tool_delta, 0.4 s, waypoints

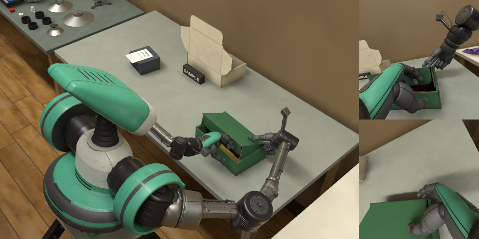R 314 1192 1177, -68 52 52, 72 59 36, 71, tips 15 5 124, 24 89 125, 7 92 125, -10 41 66, -21 39 59. L 184 1182 1100, 61 79 3, -49 41 -77, 42, tips 15 -18 124, 24 -76 126, 6 -73 125, -10 -40 66, -21 -39 59. Base. Camera 2066, 1 68 73, 100 -1 0

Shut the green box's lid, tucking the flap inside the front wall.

R494501506498501495498t498499500i499501499m498493500r500500500l500501499 L494507508499500500504t500500500i500499500m500491501l500500500 B500500500
